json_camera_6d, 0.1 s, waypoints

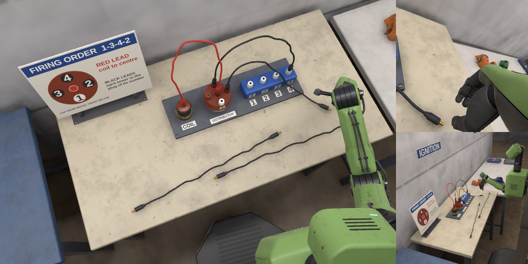R 503 -126 1239, 11 37 92, 47 -83 28, 24, tips 15 27 124, 24 66 125, 7 66 126, -10 41 66. Base. Camera 1242, 0 -32 -95
{"arm": {"position": [0.503, -0.126, 1.239], "rotation": [-0.874, -0.408, 0.265, 0.474, -0.834, 0.282], "gripper": 0.024, "thumb": [0.015, 0.027, 0.124], "index": [0.024, 0.066, 0.125], "middle": [0.007, 0.066, 0.126], "ring": [-0.010, 0.041, 0.066]}, "base": [0.000, 0.000, 0.000]}

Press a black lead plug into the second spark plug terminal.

{"arm": {"position": [0.499, -0.120, 1.267], "rotation": [-0.874, -0.407, 0.264, 0.474, -0.834, 0.283], "gripper": 0.023, "thumb": [0.015, 0.027, 0.125], "index": [0.024, 0.066, 0.125], "middle": [0.007, 0.067, 0.126], "ring": [-0.010, 0.041, 0.066]}, "base": [0.000, 0.000, 0.000]}
